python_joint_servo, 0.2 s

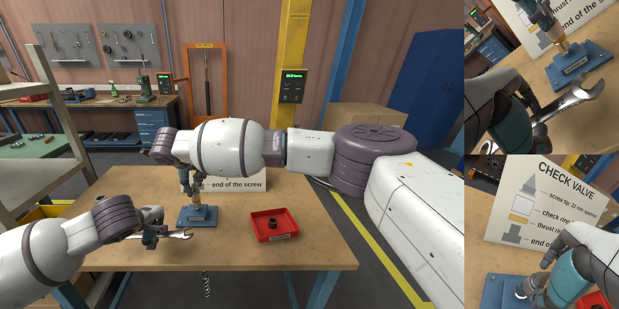R joints 117 2 -96 85 57 -91 101, 746 233 158, 0 0 -100, 96 -27 0, 24, tips 21 26 153, 22 89 155, 9 53 89. L joints 45 63 -30 132 31 -85 60, 593 327 52, 1 6 -100, -98 -20 -2, 6, tips 25 -39 132, 26 -77 135, 9 -55 79. Torso joints 463. Base. Camera 215 13 591, 88 13 -47, 14 -99 0
right.servo_j([2.049, 0.027, -1.678, 1.490, 0.992, -1.586, 1.763])
right.gripper.move(0.024)
right.move_thumb(0.021, 0.026, 0.153)
right.move_index(0.022, 0.089, 0.155)
right.move_middle(0.009, 0.053, 0.089)
left.servo_j([0.780, 1.103, -0.517, 2.307, 0.544, -1.485, 1.047])
left.gripper.move(0.006)
left.move_thumb(0.025, -0.039, 0.132)
left.move_index(0.026, -0.077, 0.135)
left.move_middle(0.009, -0.055, 0.079)
torso.move(0.463)
base.move(0.000, 0.000, 0.000)

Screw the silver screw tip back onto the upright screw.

right.gripper.move(0.025)
right.move_thumb(0.022, 0.026, 0.153)
right.move_middle(0.009, 0.053, 0.092)
left.servo_j([0.781, 1.103, -0.516, 2.308, 0.546, -1.486, 1.047])
left.gripper.move(0.000)
left.move_thumb(0.026, -0.049, 0.128)
left.move_index(0.028, -0.067, 0.130)
